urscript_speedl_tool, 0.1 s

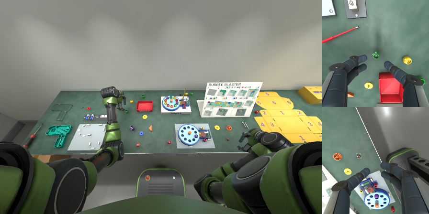R 481 651 191, 0 100 0, -34 0 -94, 24, tips 0 -21 145, 12 20 146, -12 20 146. L -309 717 519, -1 100 -3, 16 3 99, 38, tips 0 29 146, 12 -27 147, -12 -27 147. Base. Head 0 54. Camera 1565, 0 81 58, 100 0 0

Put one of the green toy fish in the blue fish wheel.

speedl(in_tool([0.000, 0.000, 0.000, 0.00, 0.00, 0.00]), a=5) # right
rq_move(207) # right
set_thumb([0.000, 0.000, 0.000]) # right
set_index([0.000, 0.000, 0.000]) # right
set_middle([0.000, 0.000, 0.000]) # right
speedl(in_tool([-0.020, 0.016, 0.135, 0.00, 0.00, 0.00]), a=5) # left
rq_move(178) # left
set_thumb([0.000, 0.000, 0.000]) # left
set_index([0.000, 0.000, 0.000]) # left
set_middle([0.000, 0.000, 0.000]) # left
set_base([0.000, 0.000, 0.00])
set_head([0.00, 0.00])
